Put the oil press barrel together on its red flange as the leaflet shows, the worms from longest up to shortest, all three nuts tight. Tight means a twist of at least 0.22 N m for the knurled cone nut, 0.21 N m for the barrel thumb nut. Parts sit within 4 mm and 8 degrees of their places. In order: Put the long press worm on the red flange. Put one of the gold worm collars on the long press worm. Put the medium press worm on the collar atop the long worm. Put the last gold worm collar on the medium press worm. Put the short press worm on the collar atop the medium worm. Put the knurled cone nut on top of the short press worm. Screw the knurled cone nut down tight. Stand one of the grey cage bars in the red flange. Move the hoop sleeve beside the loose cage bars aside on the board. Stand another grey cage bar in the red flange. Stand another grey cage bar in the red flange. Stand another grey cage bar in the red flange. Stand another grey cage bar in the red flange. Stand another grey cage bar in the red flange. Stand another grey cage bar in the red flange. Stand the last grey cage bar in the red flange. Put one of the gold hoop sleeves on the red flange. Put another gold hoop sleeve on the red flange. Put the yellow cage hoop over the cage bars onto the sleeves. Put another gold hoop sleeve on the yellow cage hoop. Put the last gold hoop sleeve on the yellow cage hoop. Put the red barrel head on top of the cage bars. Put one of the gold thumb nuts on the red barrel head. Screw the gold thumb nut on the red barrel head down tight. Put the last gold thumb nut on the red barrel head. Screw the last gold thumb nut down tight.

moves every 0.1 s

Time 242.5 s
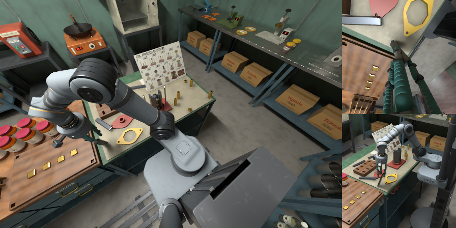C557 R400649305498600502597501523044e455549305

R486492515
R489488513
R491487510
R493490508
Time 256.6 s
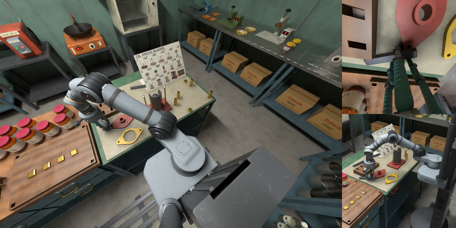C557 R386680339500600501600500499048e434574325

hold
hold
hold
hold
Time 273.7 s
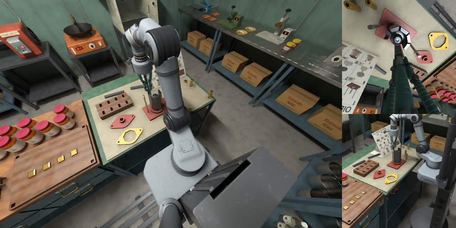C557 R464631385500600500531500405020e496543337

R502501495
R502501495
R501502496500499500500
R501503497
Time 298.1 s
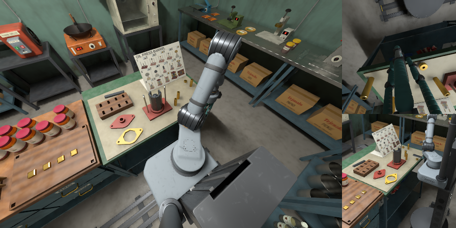C557 R564678376500600500455500411049e549551353

R497514503
R499512502
R500510501
R500507500
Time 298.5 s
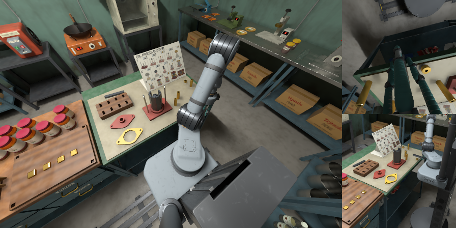C557 R564683377501600500455500411049e550555357

R500505500
hold
R500501500
hold
R500500500500500500480
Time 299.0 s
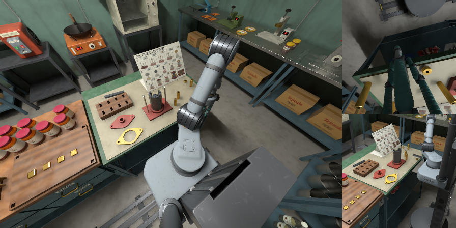C557 R564684377501600500455500411049e551556358

hold
hold
hold
hold
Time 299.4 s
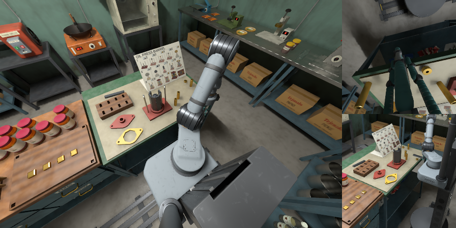C557 R564684377501600500455500411039e551556358

hold
hold
hold
hold
hold
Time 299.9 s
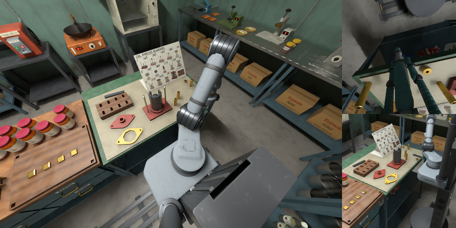C557 R564684377501600500455500411038e551556358

R500493499500500501500
R499485499
R498476501501499501500
R497470504
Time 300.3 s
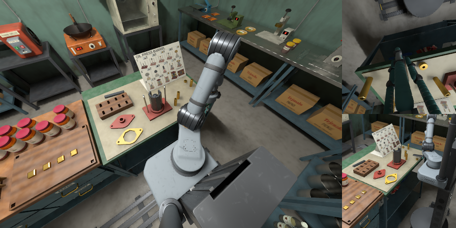C557 R563677377500600500456500410038e548552353

R494468509501500501500
R492467513501501501504
R490468516
R489470518501500501505
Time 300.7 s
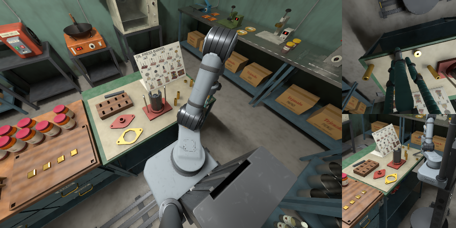C557 R559663383499600501455500411039e541546347

R487474521
R485477524
R484481525502500500500
R484485525
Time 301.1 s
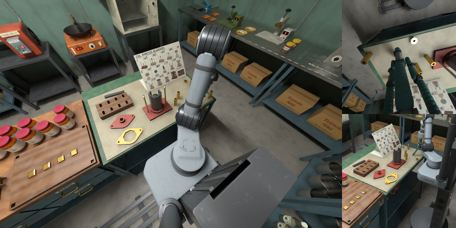C557 R553653393498600502456501410039e536545346

R487490520
R492494514501500501500
R496497507
hold
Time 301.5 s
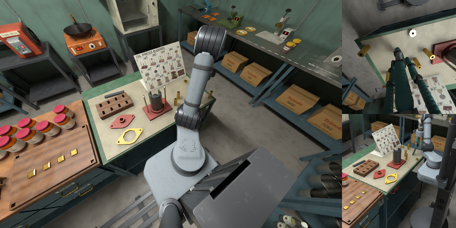C557 R549651397498600503456501410039e533546348

hold
hold
hold
R500501501500500500514
R500501501500500500509
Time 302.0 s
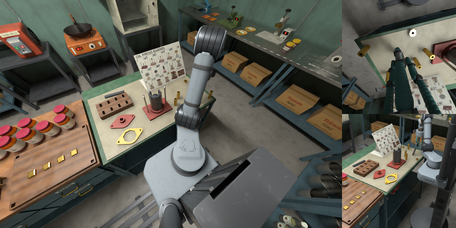C557 R550651398498600503456502410040e534546349

hold
R500500500
hold
hold
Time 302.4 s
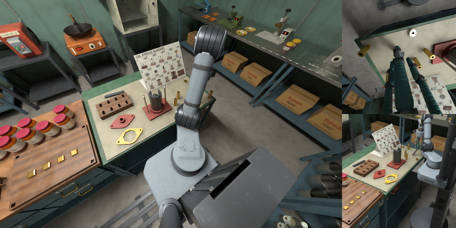C557 R550651398498600503456502410048e534546348

hold
hold
R495498507
R491497514500501500497
R488497517
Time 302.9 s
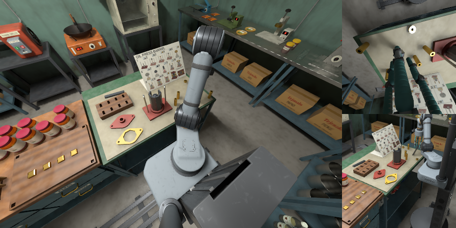C557 R547650401498600503455502411046e533546350

R487496518500500500496
R488491516
R490488514
R493487511
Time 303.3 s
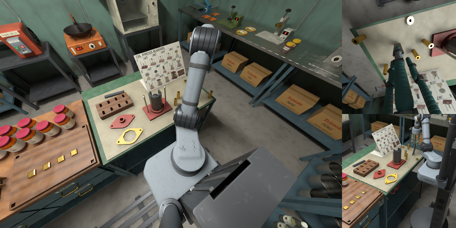C557 R542646408498600503455501411044e530548353

R494488510
R495493508500501500500
R496498507
R498501504500504500500
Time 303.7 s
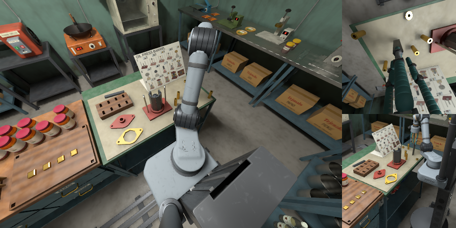C557 R540644411498600503454501411044e529549355

R500501502500510500497
R503500501500518501500
R504499500500524501496
R505500500500529501500
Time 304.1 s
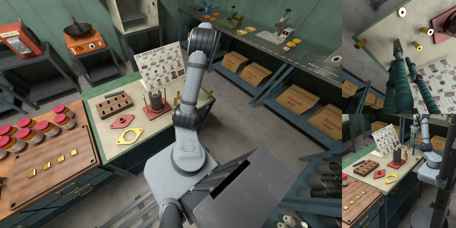C557 R541644411498600503430500429040e529549356

R505500499500532501497
R505500498500534501500
R505500497500533501500
R503501496499530501500
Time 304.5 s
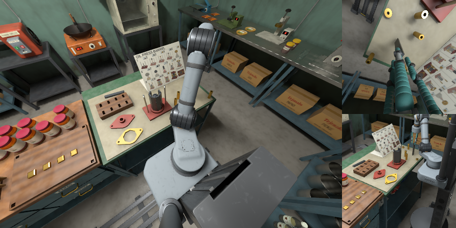C557 R543644411498600503406499465037e528549355

R502501495499526501495
R501500496500518500500
R500500496500510500493
R497500495499504500500
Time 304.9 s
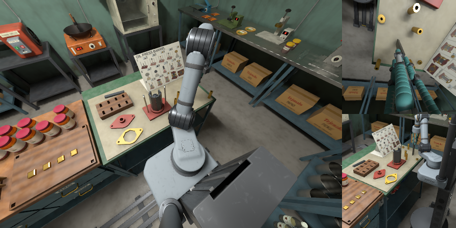C557 R544644409498600503400498494026e527549354

R496500494499501500481
R497500496500500500500
hold
hold
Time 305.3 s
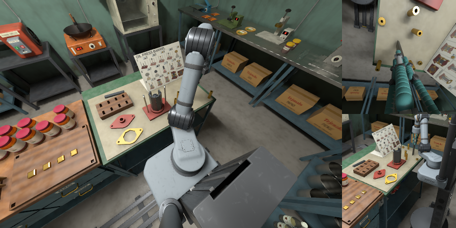C557 R543644407498600503400498495021e526548353

hold
hold
hold
hold
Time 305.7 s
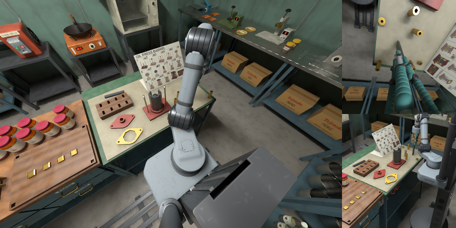C557 R543644407498600503400498495020e526548353

R500493500
R500486499
R500483499
R500484499
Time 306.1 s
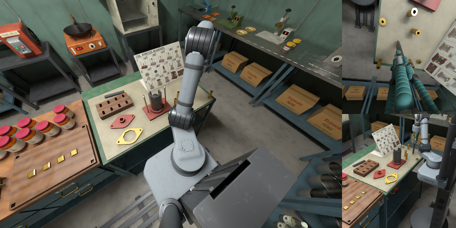C557 R543640407498600503400498495020e526548351

R500490500
hold
hold
hold
R494498505500493500500e502500503
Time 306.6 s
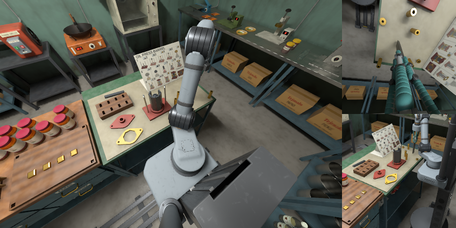C557 R543638407498600503400498495020e526547351

R488497512500485499500
R481495520500476499500
R475494525500469500500
R472493527501464499500
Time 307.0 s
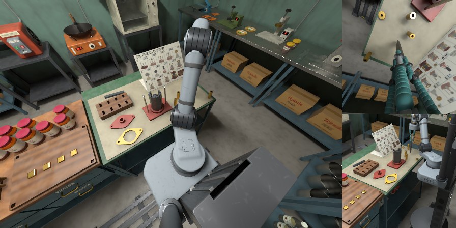C557 R535636415498600501408499462020e525550357

R471493527502462499500
R468493521501461500500
R467493513501460500500
R467493504501460500500
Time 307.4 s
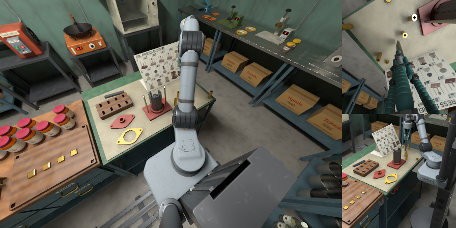C557 R521634423498600501445500417020e520555363

R467492495501460500500
R466493486500461500500
R466493480500461500500
R466493475499460500500
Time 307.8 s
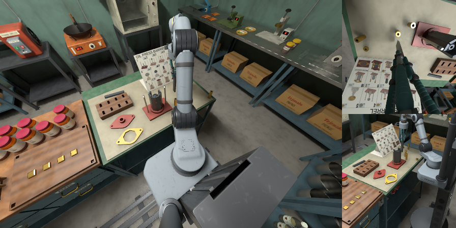C557 R507631418499600501502501400020e514551359

R465493472499460500500
R465493471499461500500
R466493472499462500500
R470495476499467500500
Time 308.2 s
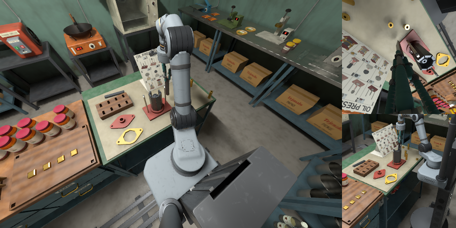C557 R492629406499600500557500418020e508546350

R475497480499474500500
R479500484499485500500e495498492
R480502485
R481503487
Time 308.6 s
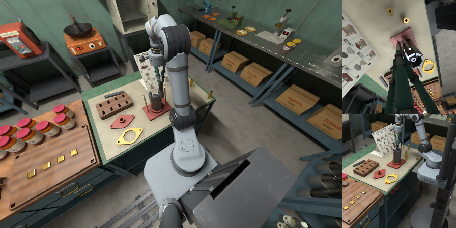C557 R482629399500600499576500435020e505545345

R481504487500500501500
R484504489
R487503491
R493501495
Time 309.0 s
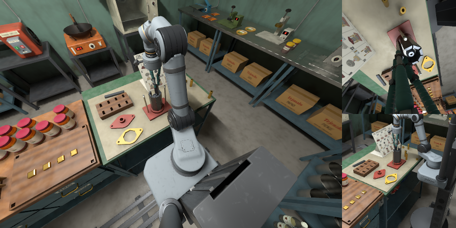C557 R475631394499600499576500435020e502544343

hold
hold
hold
hold
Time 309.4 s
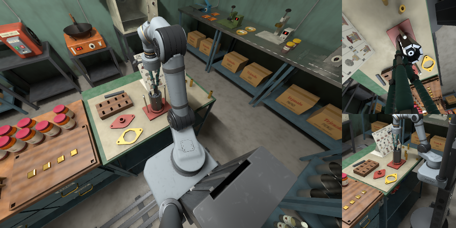C557 R475631393499600499576500435020e501544343

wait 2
R500499498
R502500497
R503500496
R503501496500501500500
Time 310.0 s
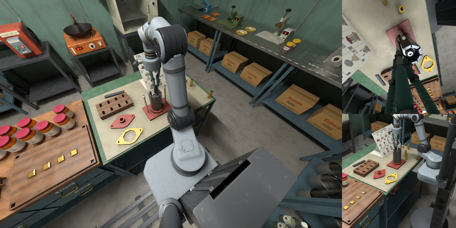C557 R475632393499600499576500435020e502543342

R502501496
R502502496
R502502497
R501503498
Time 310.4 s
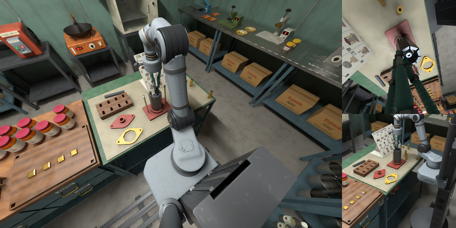C557 R476633391499600499576500434020e503543341

R500504499
R500504499
R500504500
R500504500
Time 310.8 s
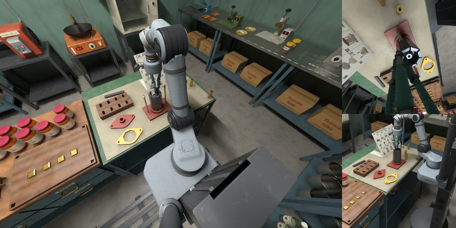C557 R476635391499600499576500434020e502543341

R500504499
R500503499
R500503499
R500503500
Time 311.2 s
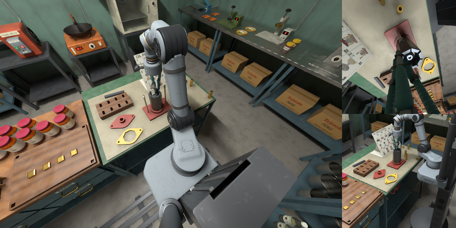C557 R476638391499600499575500434020e502543341

R500503500
R501503500
R501503499
R500503499
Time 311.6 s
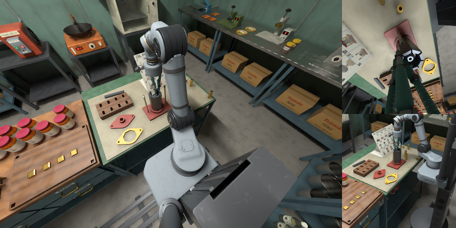C557 R476639391499600499575500434020e502544342

R500502500
R500499500
hold
hold
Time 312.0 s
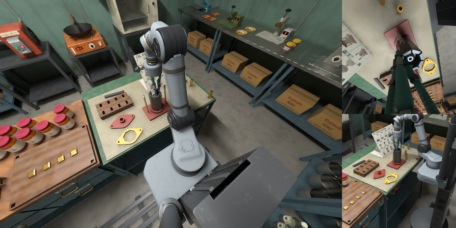C557 R476639391499600499576500434020e502544342

hold
hold
hold
R500500500500500500514
R500500499500500500507
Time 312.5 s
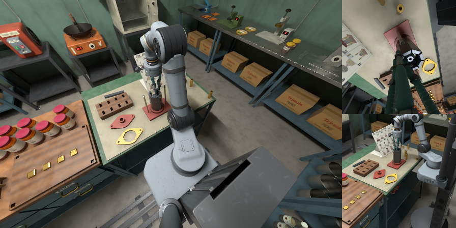C557 R476639391499600499575500434020e502544342

hold
hold
hold
R500500500
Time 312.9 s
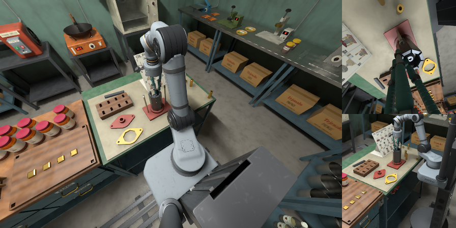C557 R476639391499600499575500434027e502544342

R500498500
R500492500
R500486500
R496480503
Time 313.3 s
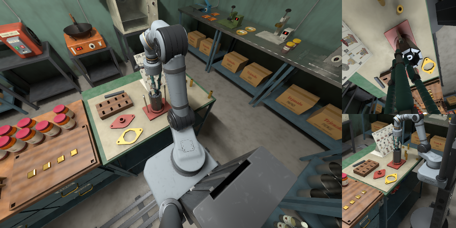C557 R476637391499600499576500434027e502543341

R489479507500499500496
R477492516503489500500
R465509524506477501493
R457520529507472501500
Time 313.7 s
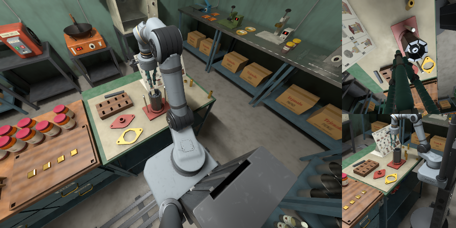C557 R467633397498600503585503448020e497545345

R455522530508473501500
R455523530508474502500
R455522530508474502494
R455523531508474502500
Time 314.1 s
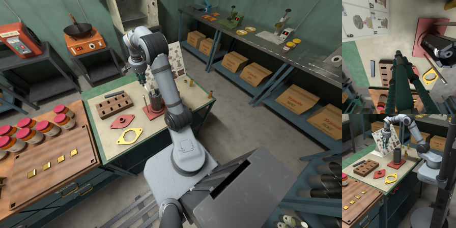C557 R448642410494599511599508486017e485554354

R454523530508474502495
R453523528508473502500
R452523526509473502500
R450523520510474502500
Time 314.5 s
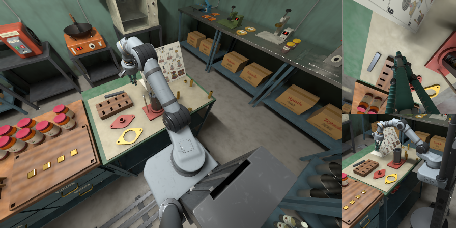C557 R428652421486597517596509525012e473567362

R448523514510474501496
R447522508511474499500
R448522504512475499500
R453521500511477499500
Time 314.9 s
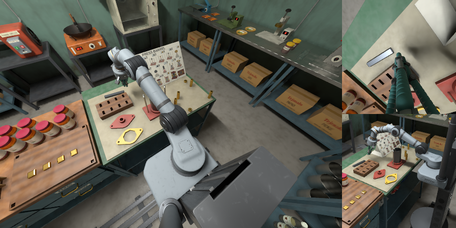C557 R406662424479595524580502560006e461581363

R461519499510480499500
R473516500507487500500
R485512500503495500500
R493507501501499500504
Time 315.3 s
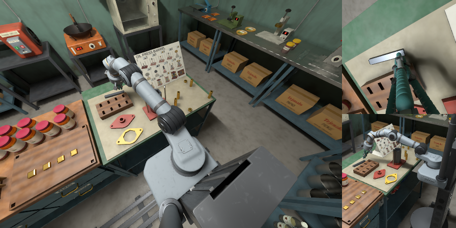C557 R394669424475593528567495575006e454589362

R497503500500500501504
R500501501500500501504
R500499501500500500497
R500500500
